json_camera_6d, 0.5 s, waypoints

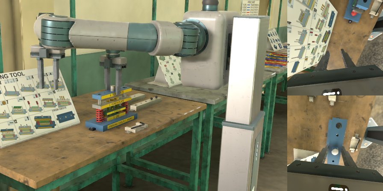R -146 -20 1787, -2 97 25, 81 16 -56, 52. L -387 -38 1538, -3 97 24, 98 7 -17, 49. Base. Camera 579, 3 -97 -24
{"right": {"position": [-0.146, -0.020, 1.787], "rotation": [0.580, -0.187, 0.793, 0.814, 0.162, -0.558], "gripper": 0.052}, "left": {"position": [-0.387, -0.038, 1.538], "rotation": [0.181, -0.233, 0.955, 0.983, 0.070, -0.169], "gripper": 0.049}, "base": [0.000, 0.000, 0.000]}

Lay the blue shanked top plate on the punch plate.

{"right": {"position": [-0.146, 0.003, 1.793], "rotation": [0.581, -0.184, 0.793, 0.813, 0.164, -0.559], "gripper": 0.042}, "left": {"position": [-0.387, -0.039, 1.538], "rotation": [0.180, -0.236, 0.955, 0.983, 0.071, -0.168], "gripper": 0.049}, "base": [0.000, 0.000, -0.001]}
